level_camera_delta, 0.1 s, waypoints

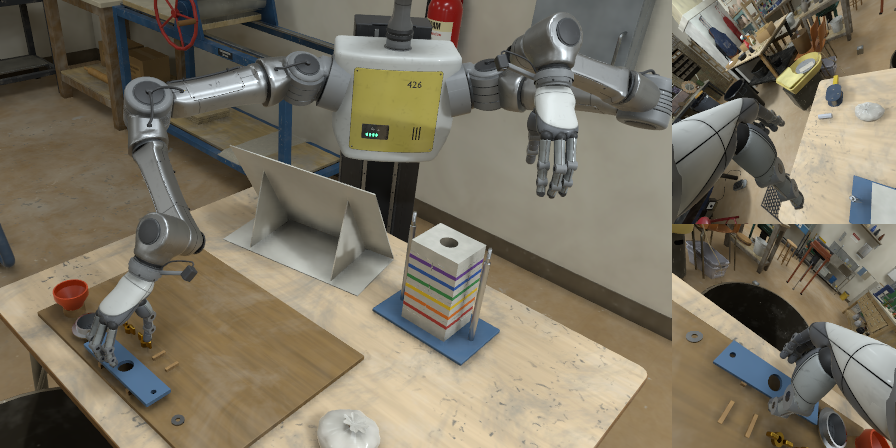R -351 868 920, 1 100 1, -67 1 -74, 66, tips 12 10 134, 25 92 136, 6 92 135, -11 93 131. L 380 489 999, 0 100 0, -2 0 100, 104, tips 9 10 133, 25 -112 135, 6 -113 135, -11 -113 131. Base. Camera 953, 3 52 85, 100 -6 0

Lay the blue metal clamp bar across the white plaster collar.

R491522496499502500501t500500500i500500500m500500500r500500500 L501500500500500500500 B500500500
